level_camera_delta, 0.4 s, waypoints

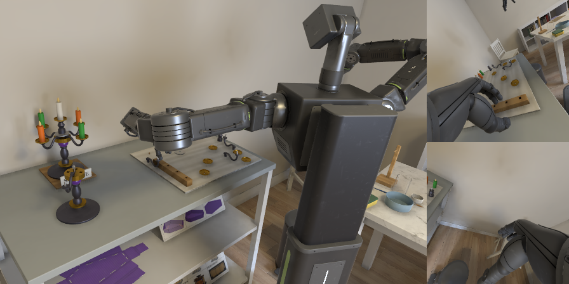R 558 359 1463, 0 100 0, -24 0 97, 81, tips 13 -10 103, 18 89 104, 3 90 105, -11 90 102, -24 88 86. L -132 556 1074, 20 98 5, -43 13 -89, 34, tips 12 -16 105, 20 -62 105, 6 -63 105, -8 -34 56, -18 -33 50. Base. Camera 1543, 4 42 91, 100 -9 0

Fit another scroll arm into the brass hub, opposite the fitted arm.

R500500501 L620524616502561499499t500500500i500500500m500500500r500500500l500500500 B500500500
